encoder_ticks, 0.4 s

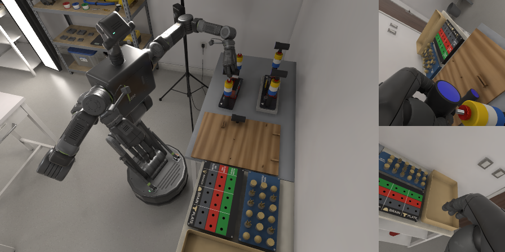R joints 98 64 -48 115 -95 109 -134, 381 -306 450, 0 0 -100, 100 0 0, 96, tips 15 -12 123, 21 106 124, 4 106 125, -13 107 122, -28 104 102. L joints 49 93 -42 102 125 -64 -73, 397 417 273, 32 2 -95, -30 95 -8, 11, tips 16 -33 123, 18 -61 125, 7 -56 124, -10 -43 56, -22 -41 51. Torso joints 380. Base. Camera 791 -557 1126, -36 49 -79, 84 54 -5
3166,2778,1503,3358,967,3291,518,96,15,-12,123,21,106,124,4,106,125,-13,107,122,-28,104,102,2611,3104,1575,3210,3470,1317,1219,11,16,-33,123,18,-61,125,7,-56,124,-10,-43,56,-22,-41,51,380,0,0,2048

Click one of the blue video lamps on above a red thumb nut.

3166,2778,1503,3358,967,3291,518,96,15,-12,123,21,106,124,4,106,125,-13,107,122,-28,104,102,2618,3068,1589,3179,3457,1247,1202,0,20,-68,107,20,-37,115,5,-41,115,-11,-43,56,-21,-41,51,380,0,0,2048
